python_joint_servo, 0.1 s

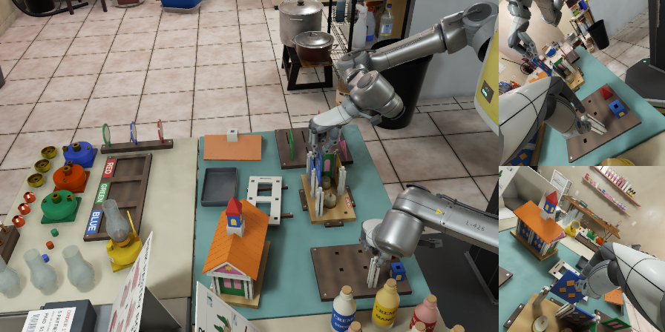R joints 62 25 -64 115 23 -102 86, 621 33 219, 15 3 -99, 99 -2 15, 0, tips 18 44 134, 18 57 136, 7 49 68, -11 46 60. L joints 35 75 -38 110 110 -68 -58, 531 340 130, 0 -1 -100, 0 100 -1, 9, tips 16 -33 135, 17 -69 136, 7 -47 80, -11 -43 72. Torso joints 709. Base. Camera 843 1014 1008, -2 -77 -64, -100 6 -5
right.servo_j([1.086, 0.438, -1.112, 2.016, 0.398, -1.782, 1.508])
right.gripper.move(0.000)
right.move_thumb(0.018, 0.044, 0.134)
right.move_index(0.018, 0.057, 0.136)
right.move_middle(0.007, 0.049, 0.068)
right.move_ring(-0.011, 0.046, 0.060)
left.servo_j([0.618, 1.304, -0.657, 1.919, 1.926, -1.186, -1.006])
left.gripper.move(0.009)
left.move_thumb(0.016, -0.033, 0.135)
left.move_index(0.017, -0.069, 0.136)
left.move_middle(0.007, -0.047, 0.080)
left.move_ring(-0.011, -0.043, 0.072)
torso.move(0.709)
base.move(0.000, 0.000, 0.000)

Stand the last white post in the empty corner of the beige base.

right.servo_j([1.052, 0.454, -1.105, 2.029, 0.378, -1.745, 1.519])
right.move_thumb(0.023, 0.084, 0.110)
right.move_index(0.028, 0.014, 0.107)
left.servo_j([0.606, 1.289, -0.667, 1.910, 1.906, -1.174, -1.017])
left.gripper.move(0.002)
left.move_thumb(0.017, -0.038, 0.135)
left.move_index(0.018, -0.063, 0.136)
left.move_middle(0.006, -0.047, 0.080)
